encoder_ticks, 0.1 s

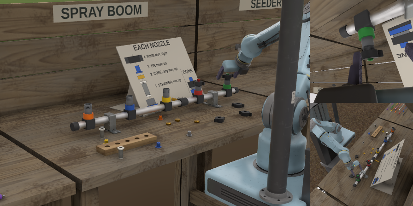R joints 78 45 60 104 108 -28 54, 567 -352 948, 61 -22 -76, 33 94 -1, 70. Torso joints 450. Base. Camera -745 1193 1375, 74 -62 -27, -64 -77 1
2933,2560,2735,3229,3278,1725,2657,70,450,0,0,2048

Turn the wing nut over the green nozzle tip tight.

2893,2577,2765,3176,3462,1570,2585,70,449,0,0,2048
